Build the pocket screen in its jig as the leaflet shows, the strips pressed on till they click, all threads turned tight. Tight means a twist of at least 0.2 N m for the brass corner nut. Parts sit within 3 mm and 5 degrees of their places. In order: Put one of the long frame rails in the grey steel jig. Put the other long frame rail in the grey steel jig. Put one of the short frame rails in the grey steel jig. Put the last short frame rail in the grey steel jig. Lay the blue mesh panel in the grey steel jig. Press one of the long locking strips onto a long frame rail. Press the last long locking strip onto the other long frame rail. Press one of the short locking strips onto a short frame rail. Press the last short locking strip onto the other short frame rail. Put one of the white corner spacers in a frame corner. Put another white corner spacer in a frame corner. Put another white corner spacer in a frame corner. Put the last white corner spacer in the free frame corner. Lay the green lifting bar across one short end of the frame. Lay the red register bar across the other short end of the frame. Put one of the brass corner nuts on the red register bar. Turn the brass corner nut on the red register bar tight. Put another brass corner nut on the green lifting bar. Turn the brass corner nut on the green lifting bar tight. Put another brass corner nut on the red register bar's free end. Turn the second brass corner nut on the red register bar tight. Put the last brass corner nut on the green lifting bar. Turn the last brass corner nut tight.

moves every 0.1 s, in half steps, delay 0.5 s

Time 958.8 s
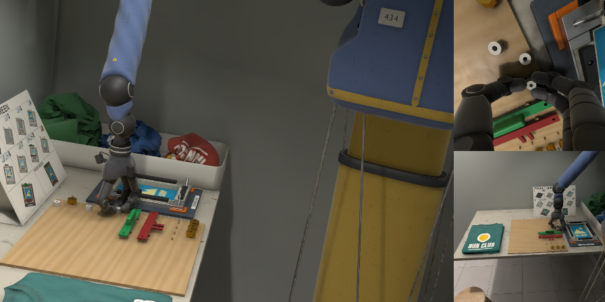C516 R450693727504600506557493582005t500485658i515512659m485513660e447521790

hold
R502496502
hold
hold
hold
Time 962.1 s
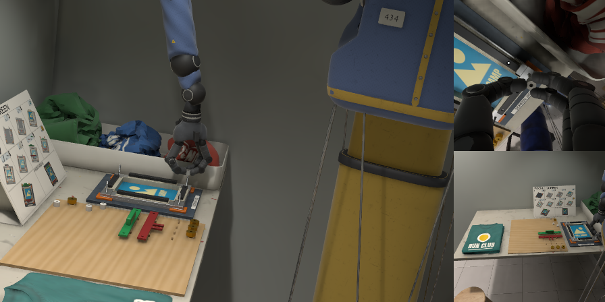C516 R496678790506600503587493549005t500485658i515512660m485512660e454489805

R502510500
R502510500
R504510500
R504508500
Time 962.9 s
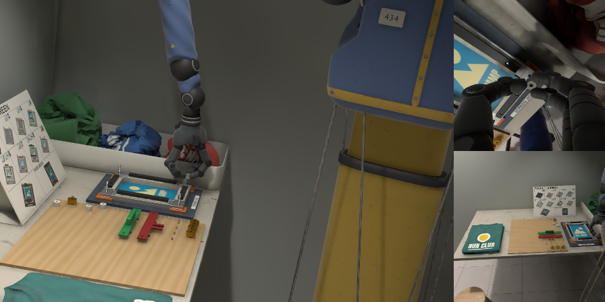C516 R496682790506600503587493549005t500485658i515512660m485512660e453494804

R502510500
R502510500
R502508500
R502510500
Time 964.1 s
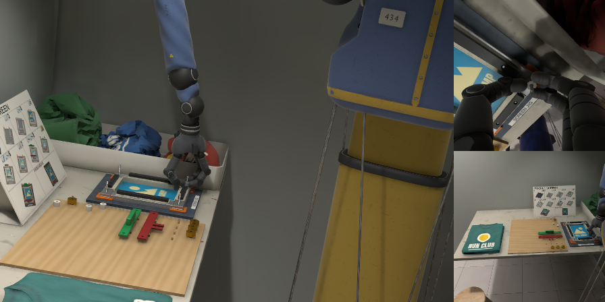C516 R496689789506600503587493549004t500485657i515512660m485512660e452500803

Rt500501500
Ri500499500m500499500
Rt500499500i500501500m500501500
R502494500t500498500i500503500m500503500
R502476500t500496500i500504500m500504500
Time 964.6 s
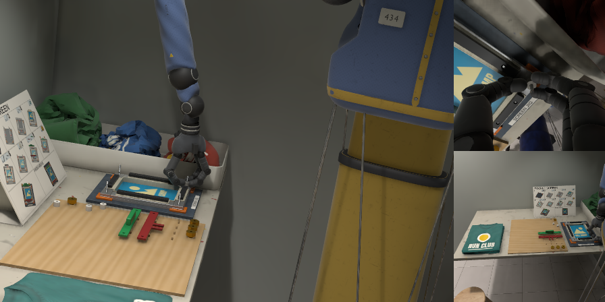C516 R496688789506600503587493549005t500485658i515512660m485512660e452500803

R502458500t500495500i500506500m500506500
R500448498500502500500i500506500m500505500
R496452494i500504500m500504500
R480464477500506500500t500495500i500506500m500506500
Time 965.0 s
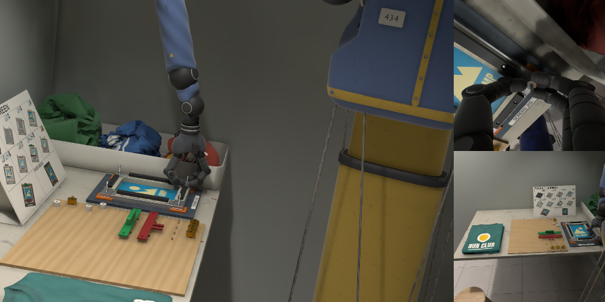C516 R496688789506600503587493549007t500484658i515513660m485513660e452500803

R459478457500512500500
R438490436500518500500
R423496421500520500500
R416498411500522500500
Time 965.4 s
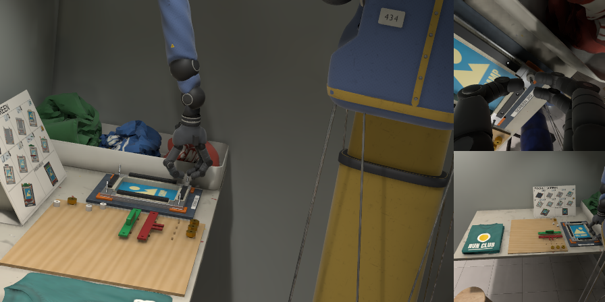C516 R496679789506600503587493548017t500479658i515519660m485519660e454490805

R414498407500524500500e496524498
R412498408500524500500e494530496
R412498408500524500500e491536493
R414498409502524500500
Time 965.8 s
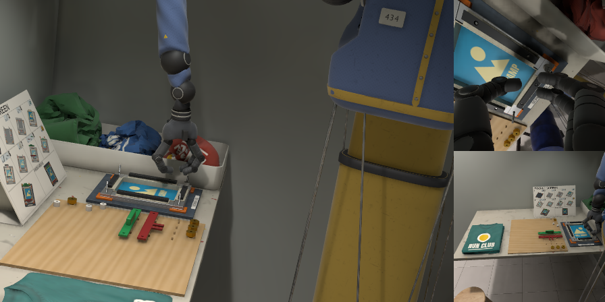C516 R484676777506600502592494538026t500475658i515524660m485524660e455487805

R414498409502522500500
R414502411500522502500
R418508415500522502500
R433520430500518502500
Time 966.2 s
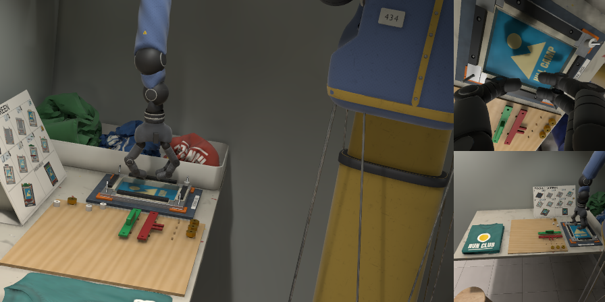C516 R465676758507600501597493521026t500475658i515524660m485524660e454492805

R450528445500514502500
R472534468500508502500
R489532487
R500520498
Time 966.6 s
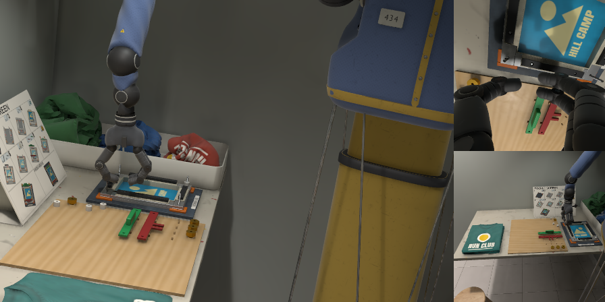C516 R447678740508600500600492505026t500475658i515524660m485524660e451501800

hold
hold
hold
R502514502
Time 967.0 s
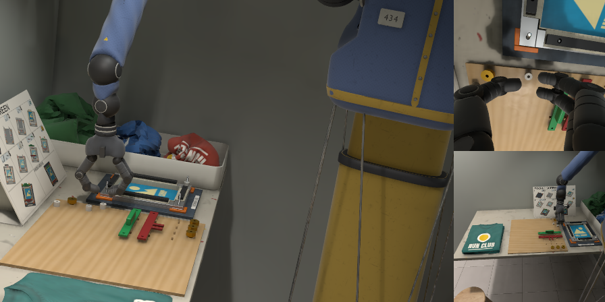C516 R439684732508600500600492498026t500475658i515524660m485524660e448510795

R502530502
R504536500
R502528500
R502514500
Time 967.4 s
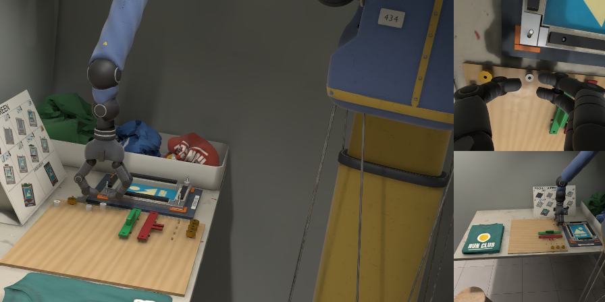C516 R439685732507600500600493499026t500475658i515524660m485524660e448511795

R502502502
hold
Rt500506500i500496500m500496500
Ri500495500m500495500
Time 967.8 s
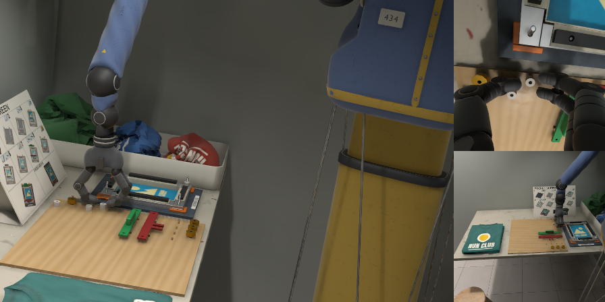C516 R439692731507600500600493499026t500475658i515524660m485524660e447516792

Rt500506500
Ri500495500m500495500
Rt500502500i500495500m500495500
Rt500502500i500495500m500495500
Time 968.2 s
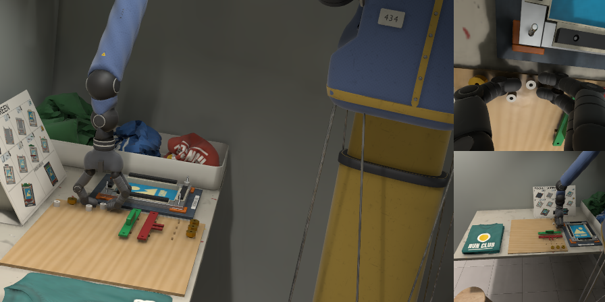C516 R439693732507600500600493499025t500476658i515523660m485523660e447516792

Rt500503500i500495500m500495500
Rt500503500i500495500m500495500
Rt500504500i500495500m500495500
Rt500498500i500495500m500501500
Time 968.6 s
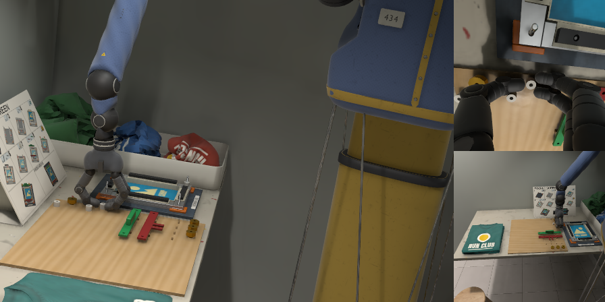C516 R439693732507600500600493499013t500481658i515517660m485517660e447516792

Ri500495500m500501500
Rt500501499i500499499m500498499
Rt500504498i500499498
Rt500504499
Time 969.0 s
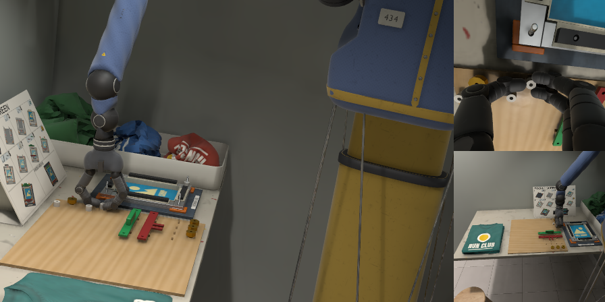C516 R439693732507600500600493499006t500484659i515512660m485513660e447516792

Ri500499499
Rm500498499
hold
hold
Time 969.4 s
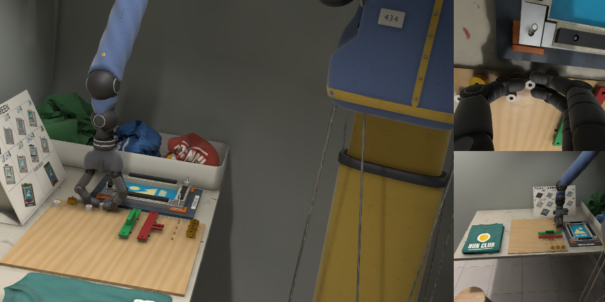C516 R439693732507600500600493499006t500483658i515510660m485512660e447516792

R504476502
R504452506
R503428520
R503418540t500503499i500498499m500497499
